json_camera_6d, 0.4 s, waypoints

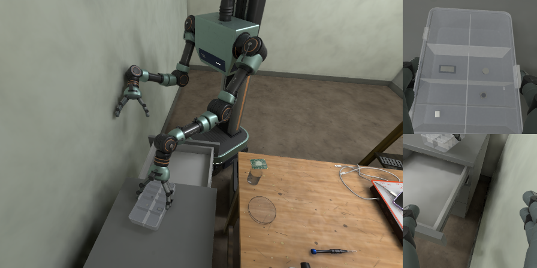R -357 -105 962, 7 97 -23, -96 0 -26, 126, tips 0 -75 146, 12 74 147, -12 74 147. L -192 265 744, -22 97 7, -96 -23 19, 114, tips 0 66 146, 12 -65 147, -12 -66 147. Camera 1349, 3 -71 -70
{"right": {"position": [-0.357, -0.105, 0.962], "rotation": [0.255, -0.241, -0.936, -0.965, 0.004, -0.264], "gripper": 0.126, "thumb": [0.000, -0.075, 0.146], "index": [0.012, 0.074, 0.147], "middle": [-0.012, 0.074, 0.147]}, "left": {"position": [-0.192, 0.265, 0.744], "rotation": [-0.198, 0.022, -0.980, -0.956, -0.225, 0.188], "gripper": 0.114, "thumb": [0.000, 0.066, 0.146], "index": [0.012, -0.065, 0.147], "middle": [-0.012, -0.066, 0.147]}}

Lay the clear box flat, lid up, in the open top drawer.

{"right": {"position": [-0.357, -0.105, 0.962], "rotation": [0.255, -0.242, -0.936, -0.965, 0.003, -0.264], "gripper": 0.126, "thumb": [0.000, -0.075, 0.146], "index": [0.012, 0.074, 0.147], "middle": [-0.012, 0.074, 0.147]}, "left": {"position": [-0.191, 0.246, 0.734], "rotation": [-0.193, 0.021, -0.981, -0.958, -0.220, 0.184], "gripper": 0.099, "thumb": [0.000, 0.046, 0.149], "index": [0.012, -0.048, 0.150], "middle": [-0.012, -0.049, 0.150]}}
